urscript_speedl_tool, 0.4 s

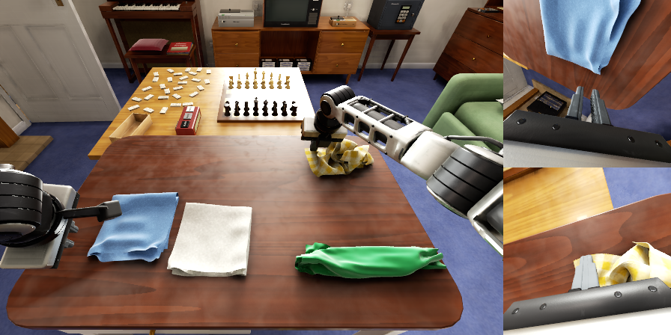R 192 461 538, 0 93 36, 100 3 -6, 0. L -328 377 197, -35 89 30, 2 33 -94, 15. Base. Head 0 46. Camera 1277, 0 72 70, 100 0 0

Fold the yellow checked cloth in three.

speedl(in_tool([0.002, -0.001, -0.004, -0.03, -0.01, -0.04]), a=5) # right
rq_move(251) # right
speedl(in_tool([0.000, 0.000, 0.000, 0.00, 0.00, 0.00]), a=5) # left
rq_move(221) # left
set_base([0.000, 0.000, 0.000])
set_head([0.00, 0.00])
